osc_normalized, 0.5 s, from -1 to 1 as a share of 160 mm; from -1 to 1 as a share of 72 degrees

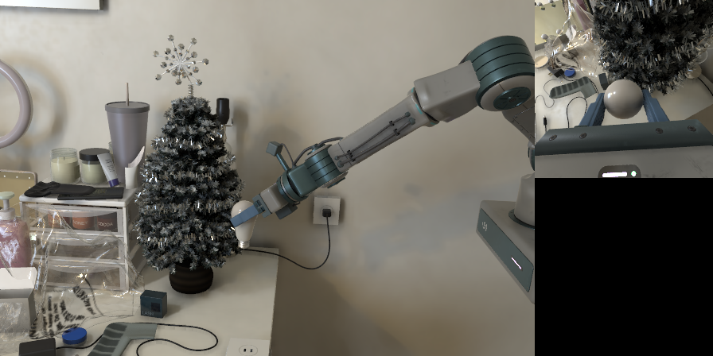R 720 51 244, 73 -30 -62, -38 -93 0, 55. Camera 622 1154 668, 4 -96 -29, -100 -6 4

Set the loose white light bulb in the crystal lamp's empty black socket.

[-0.184, -0.090, 0.140, 0.002, 0.009, 0.097, 0.08]
